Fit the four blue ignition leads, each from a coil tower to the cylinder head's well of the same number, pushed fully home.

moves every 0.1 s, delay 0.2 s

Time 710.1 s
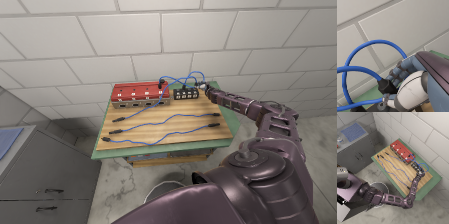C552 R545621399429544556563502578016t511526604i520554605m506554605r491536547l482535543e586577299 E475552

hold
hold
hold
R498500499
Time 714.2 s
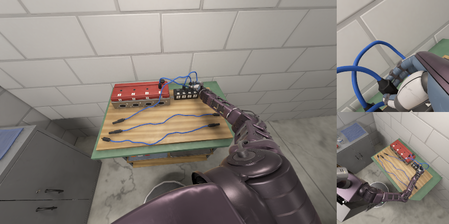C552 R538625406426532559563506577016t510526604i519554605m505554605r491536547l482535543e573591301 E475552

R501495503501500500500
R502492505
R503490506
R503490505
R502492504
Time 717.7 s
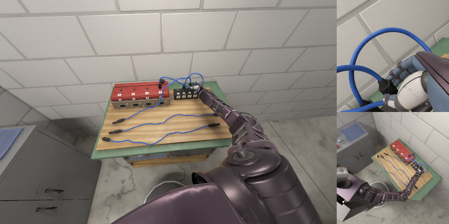C552 R538628406425533558563506578016t510526604i520554605m505554605r491536547l482535543e572594300 E475552

R499501499t504517495i499492498m500490497
Rt504515496i499493498m500491497
Rt504517495i499492498
Rt504519493i499490497m499489495
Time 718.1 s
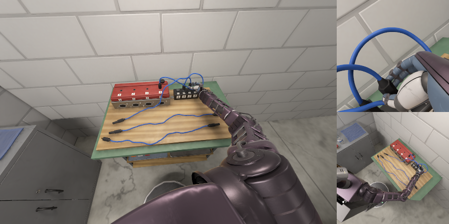C552 R538628406425533558563506578016t511526604i520554605m506554605r491536547l482535543e571594300 E475552

Rt505529487i498485495m498484493
Rt506532484i498483493m498482491
R499501500
R499502500t506532484
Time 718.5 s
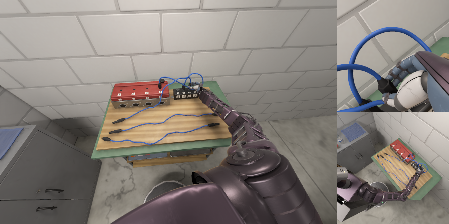C552 R538628406425533558563506578014t511527604i520554605m504554605r491536547l482535543e571594300 E475552

R498503499m500482492
R498503499t506533484
R498504500t506533483
R497506500
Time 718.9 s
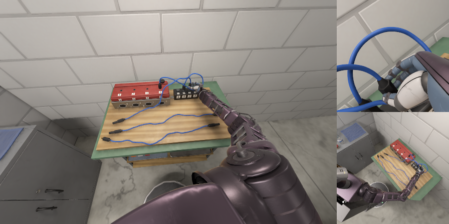C552 R538628406425533558563506578014t511527604i521553605m502553605r491536547l482535543e571594300 E475552

R496507499
R496508499
R496510499
R495512500
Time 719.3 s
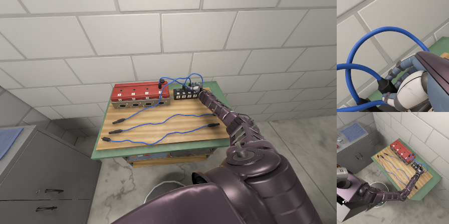C552 R538629406426533558563505577014t511527604i521553605m500553605r491536547l482535543e569595301 E475552

R495514500
R494515500
R494514500
R494514500
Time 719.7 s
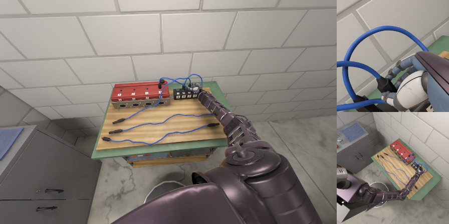C552 R538631407426532559563505577014t513527604i522554605m500553605r491536547l482535543e567597301 E475552

hold
hold
R495511500t502531484i496483494
R496508500t502529487i496485495m504484493
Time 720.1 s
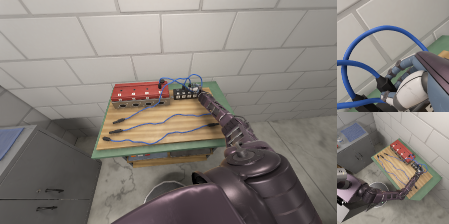C552 R538632407426532559563504577014t515527604i522554605m500553605r491536547l482535543e566598302 E475552

R497504500t501527488i496486495m504485493
R498500500t501526489i496486496m503486494
R498498500t500518493i497491497m500490496r500500501l500500501
R498497500t499503498i498499499m500500498r500499505l501498505
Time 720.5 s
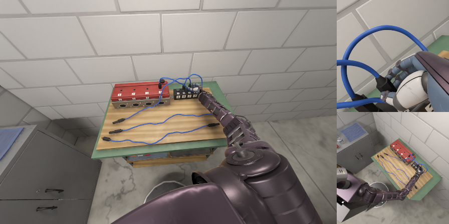C552 R538632406426532558563505577015t515527604i522554605m504553605r491536547l482535543e567597301 E475552

R498497499t499493500i499506500m501507500r500497506l501498504
R500496498t499491500i500507500m501507500r500499506l501498506
R504494495t499491501i499506501m501507501
R508492492t499493501i499503500m500503500r500501503l500500502
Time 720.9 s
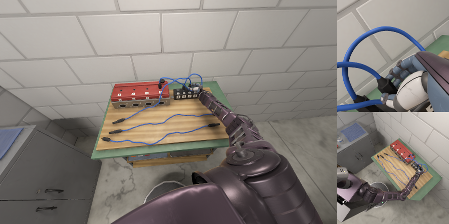C552 R538631406426533558563506578021t513524604i520557605m505557605r492534552l482533547e569596300 E475552

R512488489t500498500i499500500r500500502l500500501
R514485488t500501500m500499500
R512484490e518492490
R508487492e513494493
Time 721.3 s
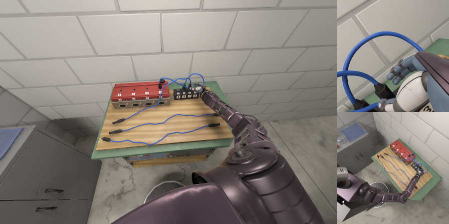C552 R543626402426533558563506577032t512517604i520561605m505561605r492534555l482533550e577593297 E475552

R503492496
hold
R499499499
hold
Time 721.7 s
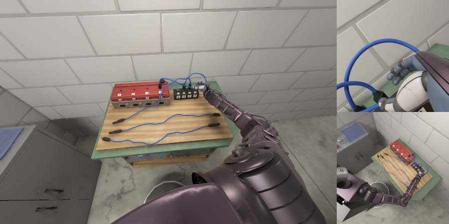C552 R545623401426533558563506577031t512518604i520561605m505561605r492534556l482532550e580591295 E475552

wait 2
R496499495500499499500
R492499490501498498500
R485499481501495496500
R478500473502493495500
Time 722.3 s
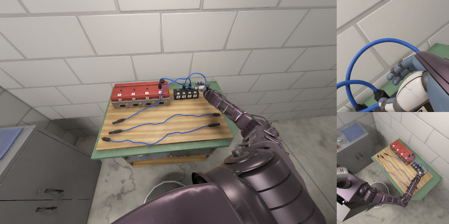C552 R544623399425533557562505578031t512518604i520561605m505561605r492534556l482532550e580591294 E475552

R471499465502490493500
R465500460503489492500
R459500461503488491500
R455502466503488491500e502501495
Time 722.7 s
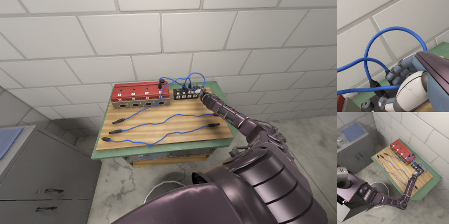C552 R535623388423538550554499584031t512518604i520561605m505561605r492534556l482532550e584592289 E475552

R451503473503487491500e496500505
R447505478503487491500
R444506482502487491500
R442506484502488491500
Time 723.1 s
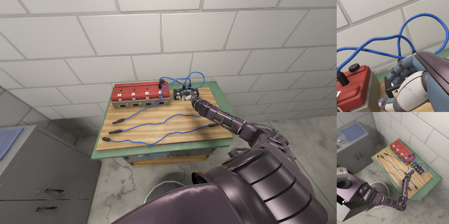C552 R517624375420546539539489592031t512518604i520561605m505561605r492534556l482532550e585593286 E475552

R442506484503487491500
R442506484503487491500e475505520
R443506484503488491500e474503522
R443506484502488491500e471503522
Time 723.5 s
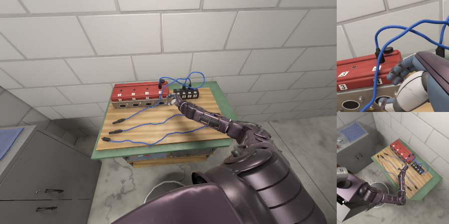C552 R491628367421556526518481596031t512518604i520561605m505561605r492534556l482532550e575597294 E475552

R443506484502488490500e467504520
R443505484503487490500e464502519
R442506484503487491500e462501519
R442506484503488491500e459499518
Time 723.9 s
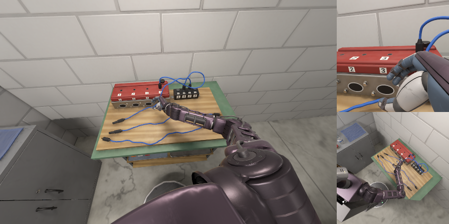C552 R472630362425564517502477597031t512518604i520561605m505561605r492534556l482532550e565598300 E475552

R442506484503488491500e457498517
R443506484503488491500e455495515
R446509484502488491500
R450512485502488491500
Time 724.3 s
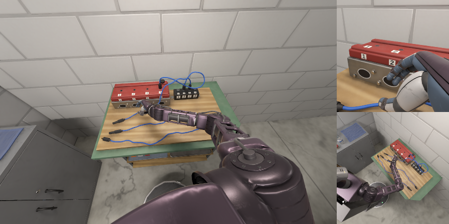C552 R449633355431572507482474595031t512518604i520561605m505561605r492534556l482532550e549599308 E475552

R458515487502489492500
R466516490502491493500
R478514493502494495500
R487511495501496497500
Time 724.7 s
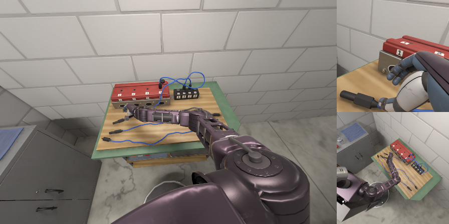C552 R431639350439580499465474590031t512518604i520561605m505561605r492534556l482532550e531597311 E475552

R494506497
hold
hold
R500499499
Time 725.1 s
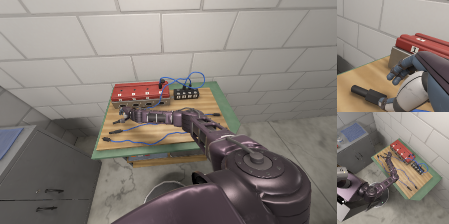C552 R426643348443582497459474588031t512518604i520561605m505561605r492534556l482532550e524596311 E475552

hold
hold
hold
R500500498
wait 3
R497502499
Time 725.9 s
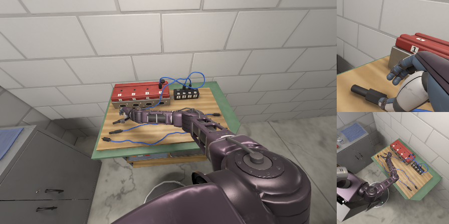C552 R426643348442582497460474588031t512518604i520561605m505561605r492534556l482532550e524596311 E475552

R494505498
R491509497501500500500
R490513497
R493514498
R497514499
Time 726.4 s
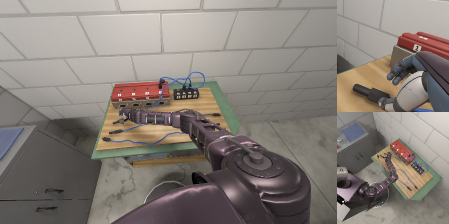C552 R424645348443582498460474588031t512518604i520561605m505561605r492534556l482532550e521597309 E475552

R499510499
R500507499t500505500i500495500m500495500
R499504498
Ri500495500m500495500
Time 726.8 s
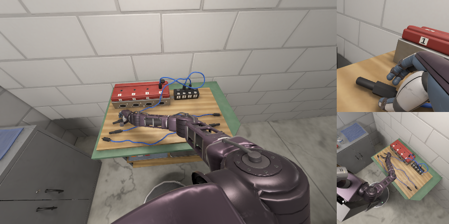C552 R423650348443582498460474588031t512518604i520561605m505561605r492534556l482532550e518600307 E475552

R499503499500500499500t499504500i500495500m500495500
Rt499504500i500495500m500494500
Ri500495500m500499500
Rt499503499i500498499m500497498
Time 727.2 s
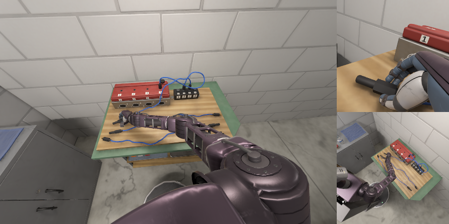C552 R423651348442582498460474588020t514523604i520555605m505555606r492534556l482532550e517600306 E475552

Rt500511497i499495498m500493497r500500498l500501499
Rt500519493i499491496m499489495l501500498
Rt501521492i499489496m499489495r500500497
Rt500521492m499489495l501500498
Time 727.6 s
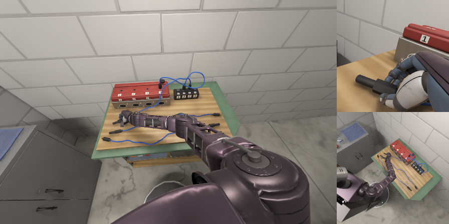C552 R423651348443582498459474588016t514524604i520553605m506554605r492534555l482533549e517600306 E475552

R500499499r500500498l501500498
R500497499501500499500r500500498l500500498
R500491500503499498500t500517494i498491497m500490496r500500498l500500498
R500485500505497496500t500514496i498492498m500492497r500500498l500500498e504489511
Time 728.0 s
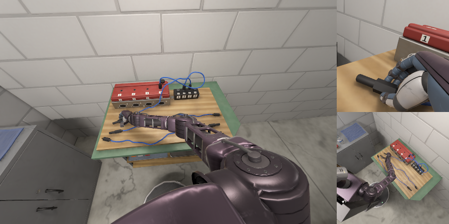C552 R423651348443582498459474588015t514525604i521552605m505553605r492534552l483533547e517600306 E475552

R500479501507496494500r500500498e505483516
R500475503510494492500r500500498l500501498e504479518
R500473505512493490500r500501498e503477517
R501472506514492489500e502474517
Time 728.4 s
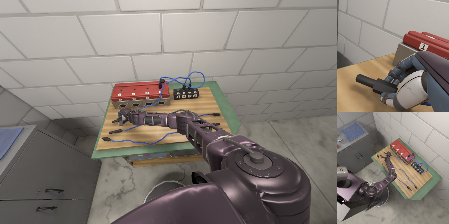C552 R423646348447585501455471585016t514525604i520552605m505553605r492534550l482533545e519596310 E475552

R502472506514492489500
R502471506515492488500
R502472506515492488500t501515495i499493498r500501499l500501499
R501473506515491488500
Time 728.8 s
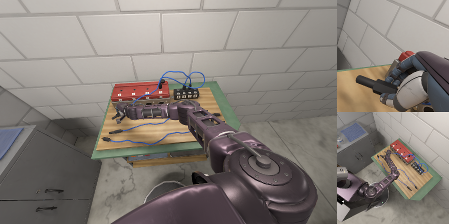C552 R424636351458590512443464573016t514524604i520552605m505553605r492535548l482534544e520587316 E475552

R502474508515491488500
R502474510515492488500
R503477511514492488500e497471509
R504479512514492488500
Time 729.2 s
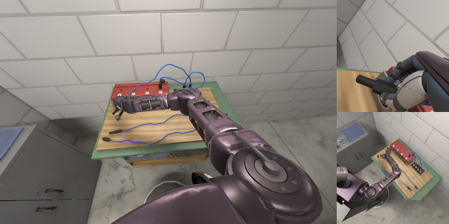C552 R425624356473592529427460556015t514525604i520552605m505553605r492535547l482535543e519574322 E475552

R505480513515492488500
R505481514515492488500
R504481514515492488500
R504481514515492488500
